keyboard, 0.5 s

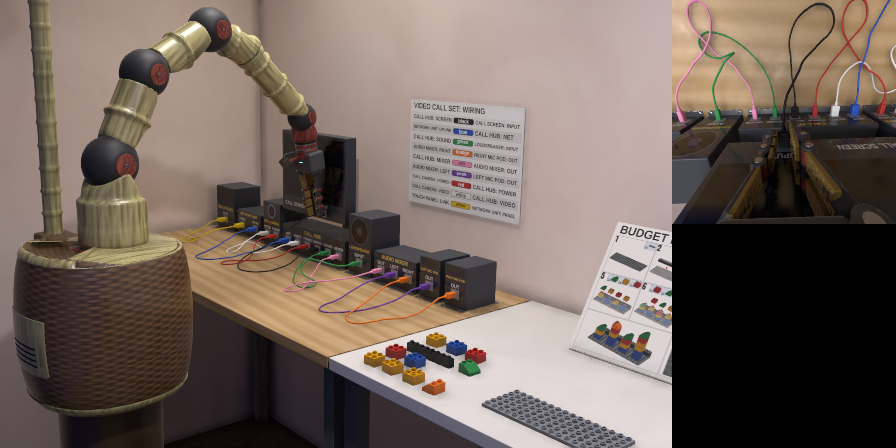R -57 480 2403, 14 98 12, -62 -1 78, 18. Base. Camera 1451, 0 21 98, 100 0 0

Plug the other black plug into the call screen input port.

> z14
